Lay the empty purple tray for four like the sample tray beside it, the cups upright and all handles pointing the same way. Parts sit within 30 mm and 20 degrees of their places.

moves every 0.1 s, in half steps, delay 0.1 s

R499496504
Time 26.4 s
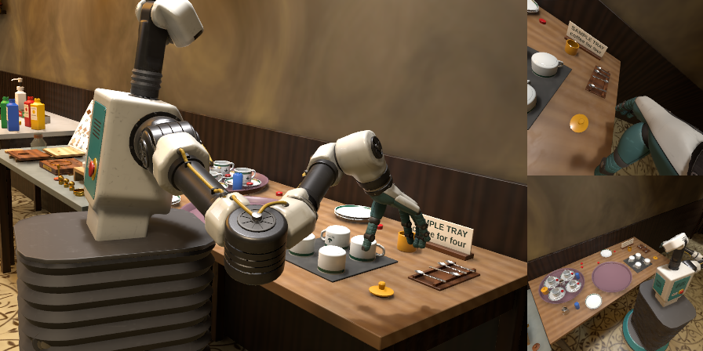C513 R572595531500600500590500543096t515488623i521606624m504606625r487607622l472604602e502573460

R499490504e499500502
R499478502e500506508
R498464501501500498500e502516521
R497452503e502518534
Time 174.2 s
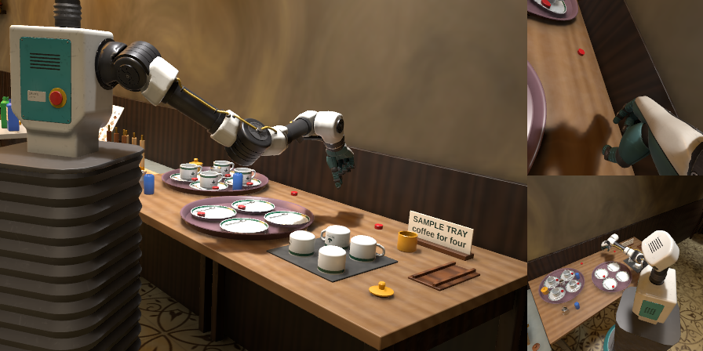C513 R569602693522597493528501596027t515518624i515576625m507543574r490540566l479539560e494560618

R516496501
R498496499499500498500
hold
hold
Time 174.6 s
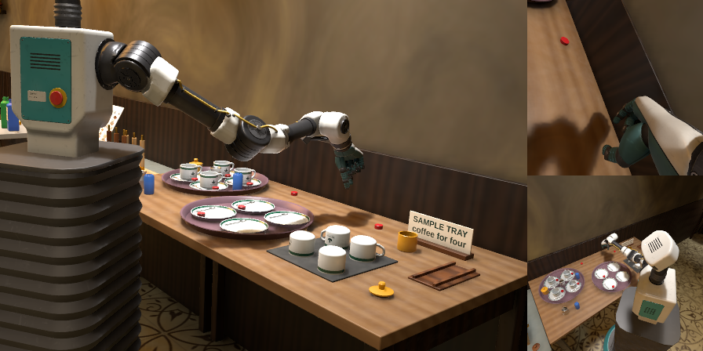C513 R574602694524597491534500594027t515518624i515576625m507543574r490540566l479539560e493559625

hold
hold
B502502505
B507507518
B513514536
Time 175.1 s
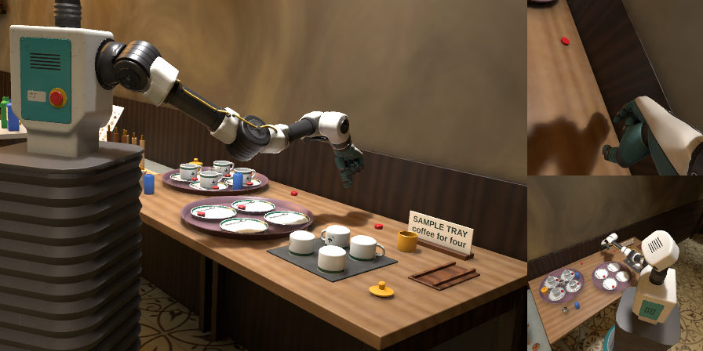C513 R574602695524597491533500594027t515518624i515576625m507543574r490540566l479539560e493559627

B518520551
B521523558
B521523559
B519521553
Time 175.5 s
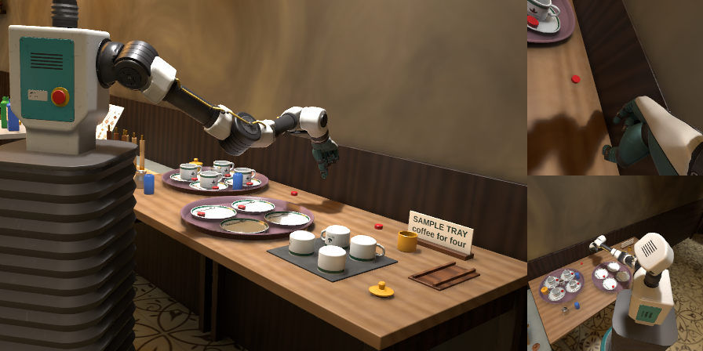C513 R555602730525597495520500598027t515518624i515576625m507543574r490540566l479539560e485559651

B514515539
B507508521
R503496489
hold
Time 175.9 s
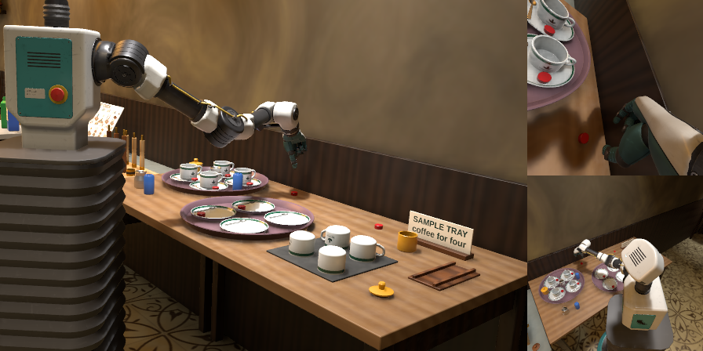C513 R534601759526596497508501600027t515518624i515576625m507543574r490540566l479539560e475558670

hold
hold
hold
hold
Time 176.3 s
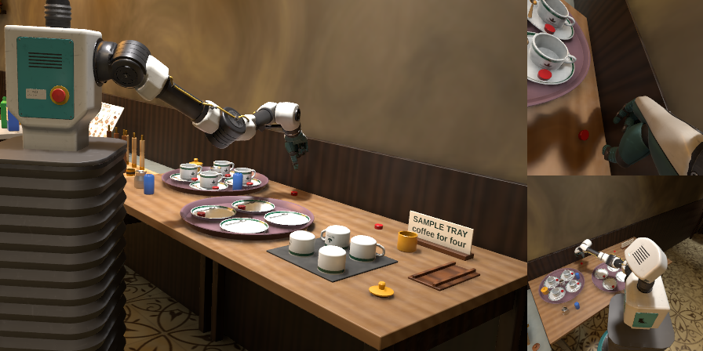C513 R536602757526597498508500600027t515518624i515576625m507543574r490540566l479539560e475559671

hold
hold
R500530492
R499564489
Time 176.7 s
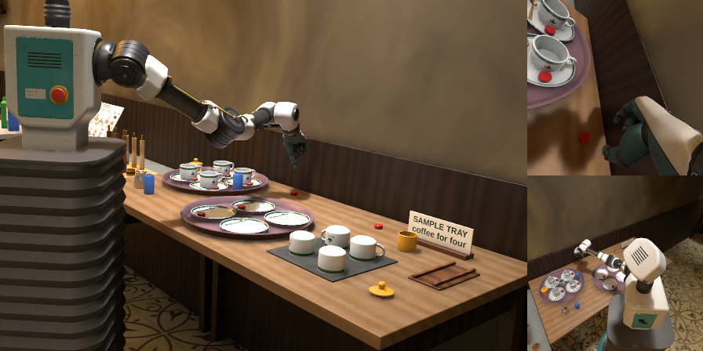C513 R535602758526597498508500600027t515518624i515576625m507543574r490540566l479539560e475559671

R496580493500502500500
R497568497
R497540497
R497510497
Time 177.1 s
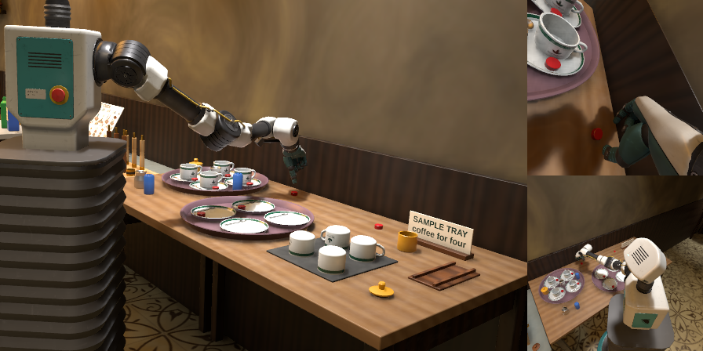C513 R536617757525597497509500600027t515518624i515576625m507543574r490540566l479539560e471562673

hold
hold
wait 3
R495494496
hold
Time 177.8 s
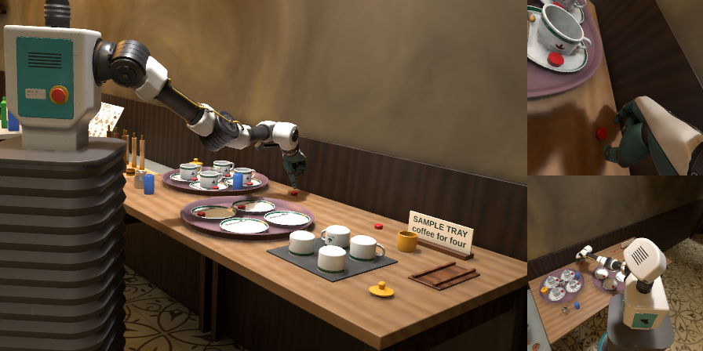C513 R536619757526597497509500600027t515518624i515576625m507543574r490540566l479539560e471562673

hold
hold
R498516499
R500538500502498501500t500506500i500494500
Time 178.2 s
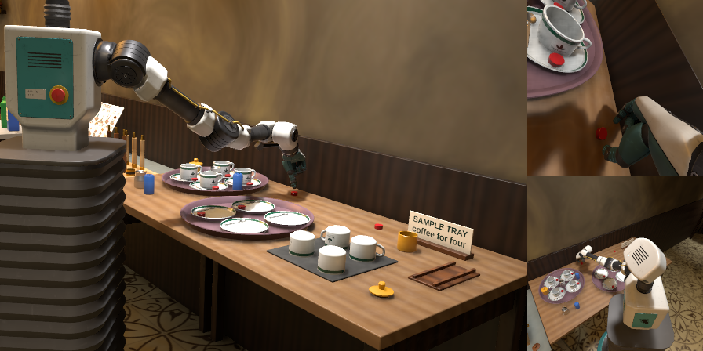C513 R536620757526597497509500600027t515518624i515576625m507543574r490540566l479539560e470562674

R498538499t500512500i500488500
R497520497501500498500t500512500i500488500
R495506496t501511500i501488500
Rt500506500i500497500
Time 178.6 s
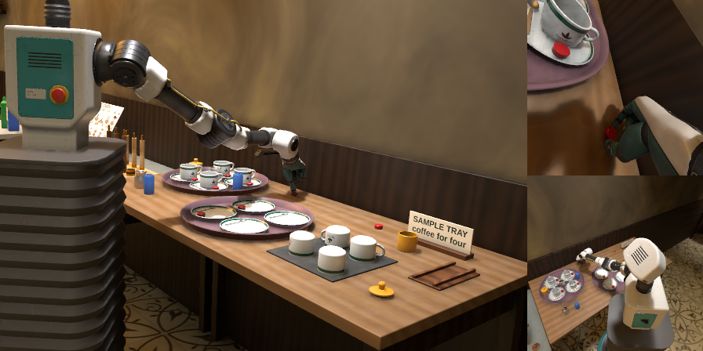C513 R536626757526597498508500600011t514528625i515565626m507543574r490540566l479539560e468561678

Rt501502499i501496499m500500499l500500499
Rt501504498i501494497m500500497r500500497l500500497
Rt501506498i501491498
Rt501508498i501491498m500500497r500500497
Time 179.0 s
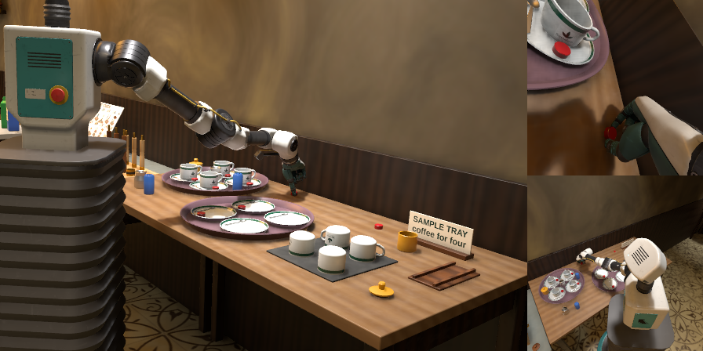C513 R536626757526597498508500600011t515528624i515564625m507543572r490540564l479540558e468561678

R495494496t501508499m500500497r500500497l500500498
R495476494
R495450494m500500497r499501498l500501498
R495416494
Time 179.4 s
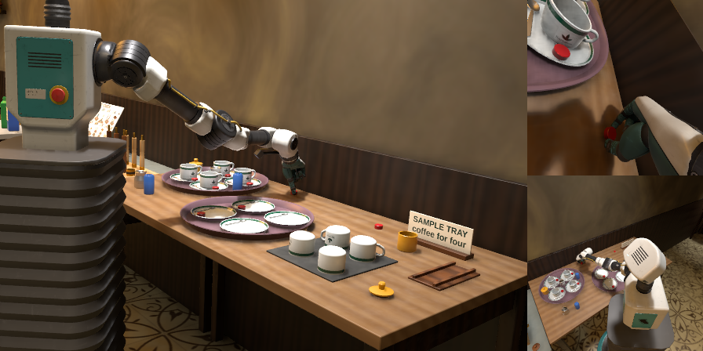C513 R536624757526597498508500600010t515528625i515563626m507544569r491540561l479540555e469561677

R494394494
R478402491500494500500m500501499r500501499l500500499
R453424488500486500500
R426456484499476502500
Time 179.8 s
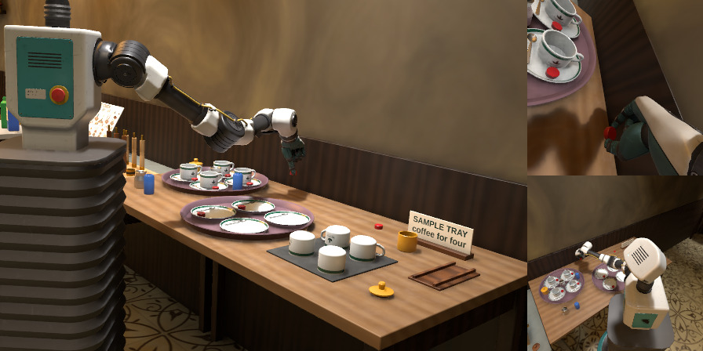C513 R533605756527596499505500600011t515528625i515563626m507544567r490541560l478541554e475561667

R404478479499468502500
R391492475499462502500
R383496473501460502500
R383498473501462502500
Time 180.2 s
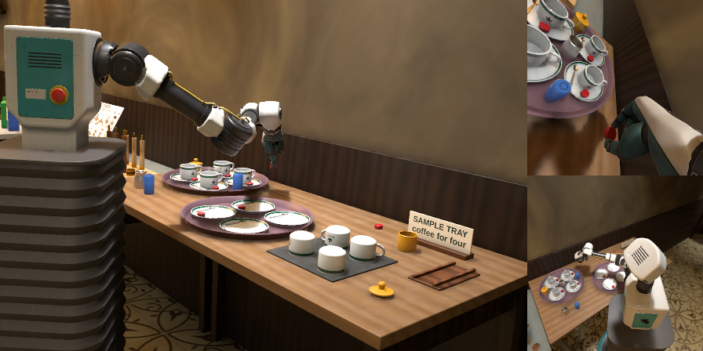C513 R513601752526596505482500598011t515528625i515563626m507545567r490542559l478540554e481560652

R385500473499462502500
R387498474499462502500
R386498476499462502500
R386498476499462502500
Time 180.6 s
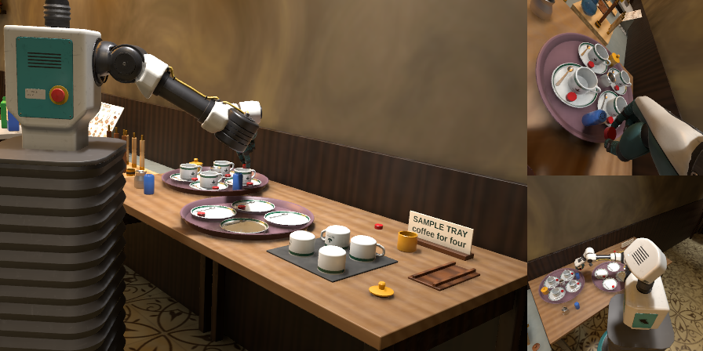C513 R488601746524596512456500590011t515528625i515563626m507545567r490542559l478540554e486556641

R386498476499462502500
R386498476499462502500
R388498476500462500500
R388498476500460500500
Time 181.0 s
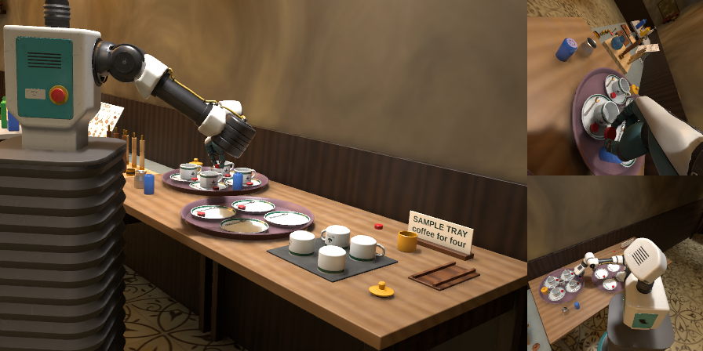C513 R465601741519597517433500574011t515528625i515563626m507545567r490542559l478540554e484559638

R396496479499464502500
R431496487499478502500
R474498496
R496498499500498500500
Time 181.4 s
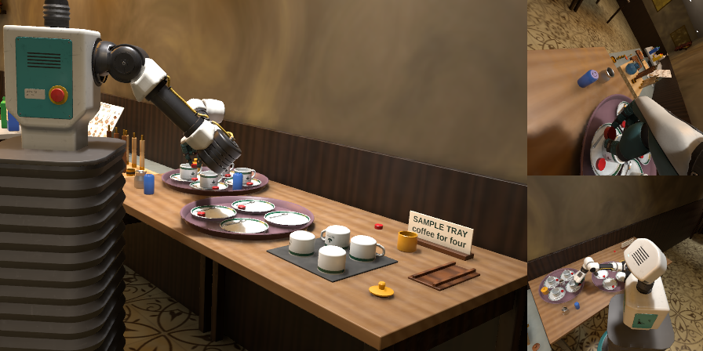C513 R447601738515597521419500559011t515528625i515563626m507545567r490542559l478540554e474572640

R500498500
hold
hold
hold
R498500501
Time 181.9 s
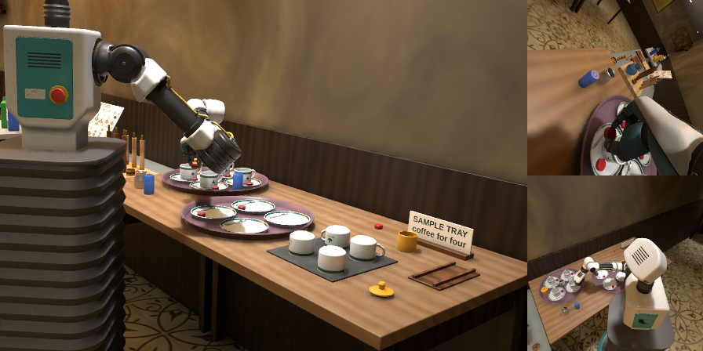C513 R447601738515597521419500558011t515528625i515563626m507545567r490542559l478540554e474571640

hold
R498500501
hold
hold
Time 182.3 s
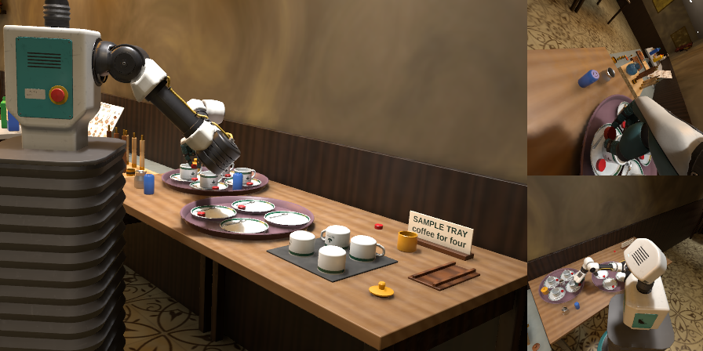C513 R447601738515597521419500558011t515528625i515563626m507545567r490542559l478540554e474572640

hold
B498498499
B494494495
B487488491
B481482486
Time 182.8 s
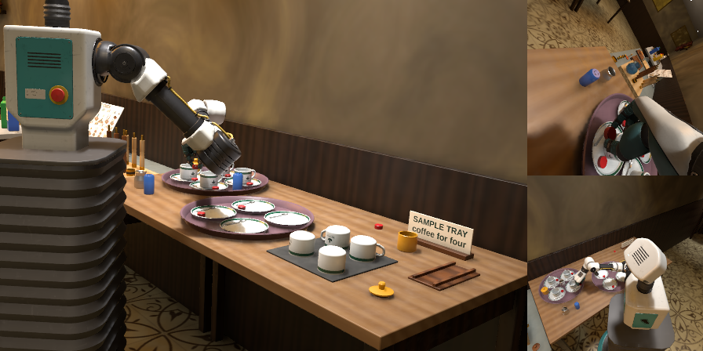C513 R449602736515597521419500559011t515528625i515563626m507545567r490542559l478540554e475572638

B476478482
B472475480
B471473479
B472473479
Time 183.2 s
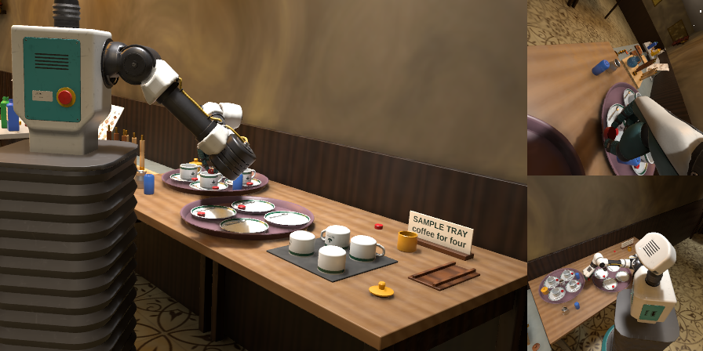C513 R466602720516597520423500563011t515528625i515563626m507545567r490542559l478540554e485571622

B474476481
Rt499508498 B477480483
B483484487
B490490492
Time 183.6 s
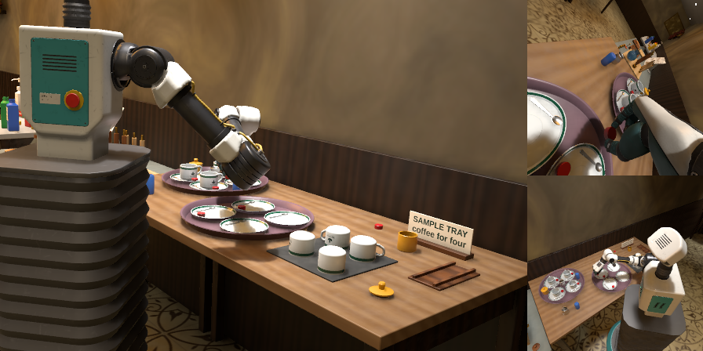C513 R480601702517597519426500568011t514528625i515563626m507545567r490542559l478540554e493572604

B496496497
B497496497
Rt502508498 B493491494
B487484489
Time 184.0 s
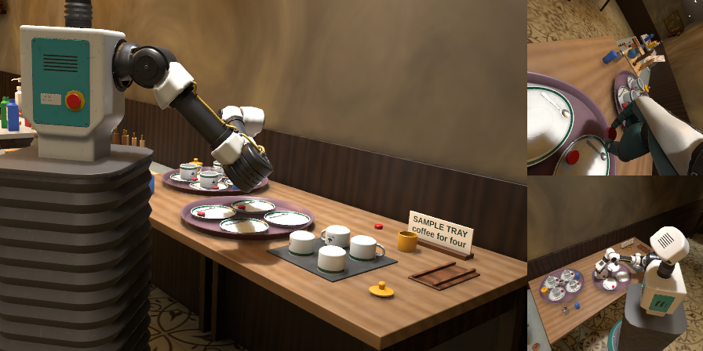C513 R484601699518597518428500569011t514528625i515563626m507545567r490542559l478540554e497572597

B482478485
B478473482
B476471480
B476471479
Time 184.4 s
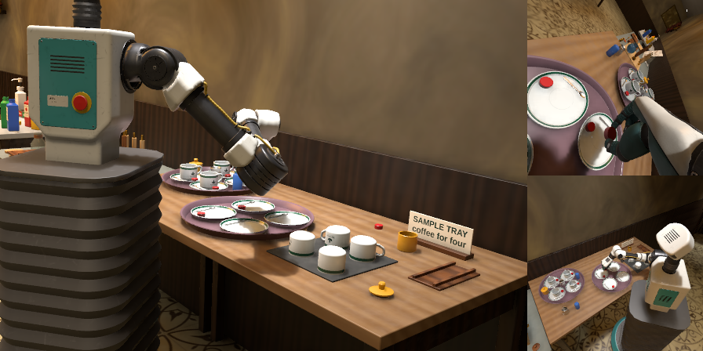C513 R497602684519597518431500572011t515528625i515563626m507545567r490542559l478540554e504571585

B477472480
B479474482
B482478485
B486483488
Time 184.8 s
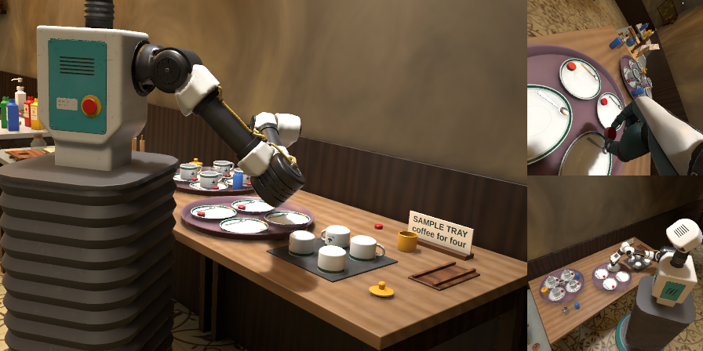C513 R512601666520597517435500576011t515528625i515563626m507545567r490542559l478540554e513572567

B491490493
hold
hold
hold
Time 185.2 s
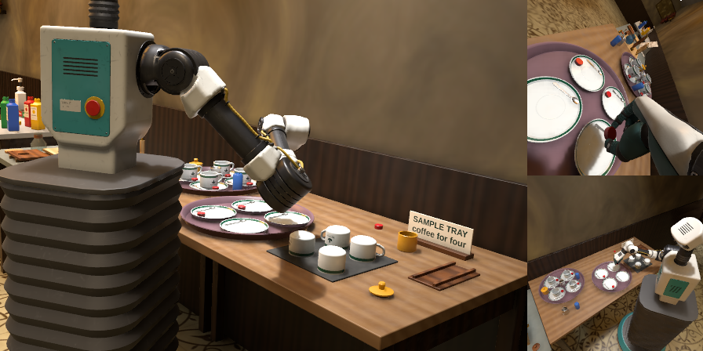C513 R516601660520597517437500577011t515528625i515563626m507545567r490542559l478540554e516573559

hold
hold
hold
hold
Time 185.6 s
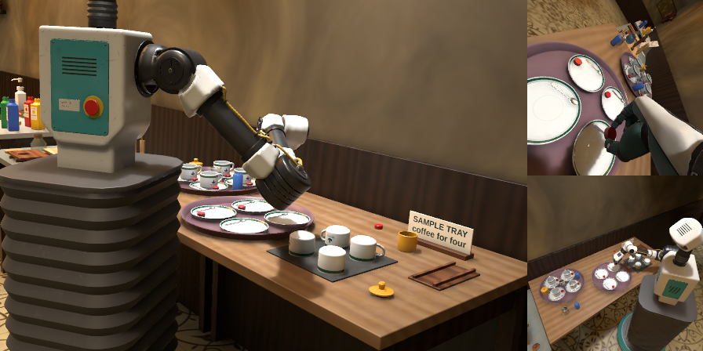C513 R516601661520597516436500577011t515528625i515563626m507545567r490542559l478540554e516572559

hold
hold
hold
R498502501
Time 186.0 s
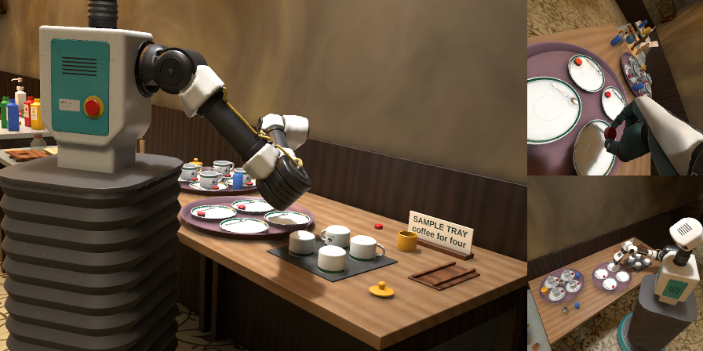C513 R516601661520597516436500577011t515528625i515563626m507545567r490542559l478540554e516572559

R502530501
R504558499
R502570499
R500564500
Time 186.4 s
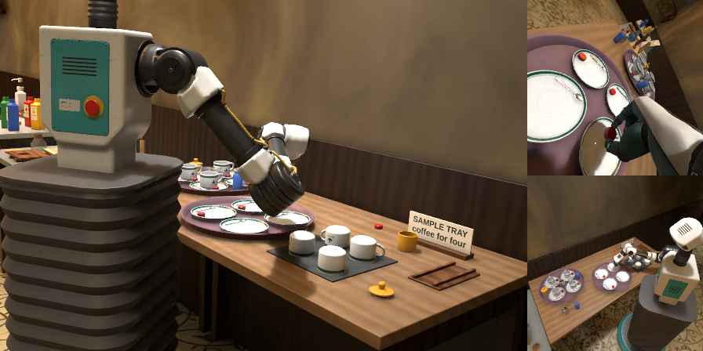C513 R517612661520597516437500577011t515528625i515563626m507545567r490542559l478540554e510578559

R498552499
R498542501
R498530499
R498520499
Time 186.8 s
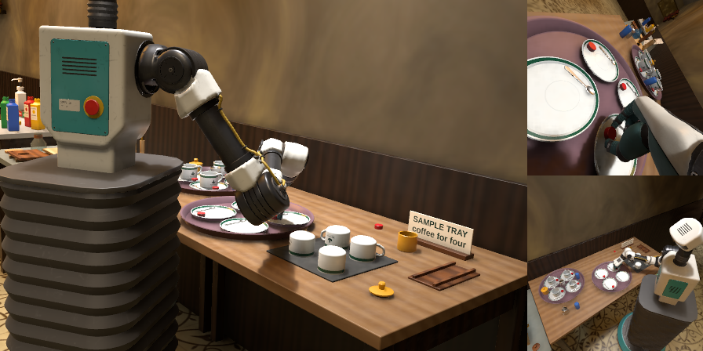C513 R517621661520597516437500577011t515528625i515563626m507545567r490542559l478540554e505582560

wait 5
R500498500
hold
hold
hold
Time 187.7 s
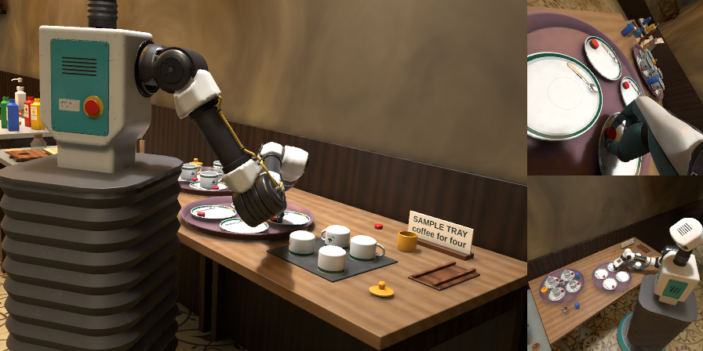C513 R517623661520597517436500577011t515528625i515563626m507545567r490542559l478540554e503583560

Rt500504499i500496499
Rt501500500i500499500
Rt500498500i500502500
Rt500496500i500504500
Rt500494500i500508500m500500502r500500502l500500501
Rt500496500i500508500r500498503l501499503
